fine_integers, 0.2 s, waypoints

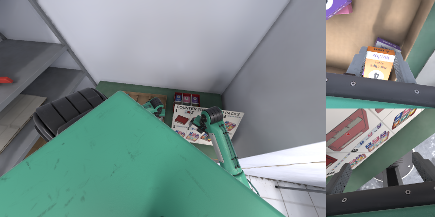R 424 24 1010, 0 0 -100, 0 -100 0, 110. L 374 325 868, 1 0 -100, 62 -79 0, 48. Base. Camera 106 46 1657, 40 33 -85, 64 -77 0
42356,2373,101034,31396,-2,-29,11000,37419,32466,86829,-29687,-10261,-104,4797,0,0,0

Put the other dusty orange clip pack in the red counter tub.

42365,2370,101028,31406,-1,-35,11000,37432,32486,89222,-29753,-9993,-211,3798,-1,9,0
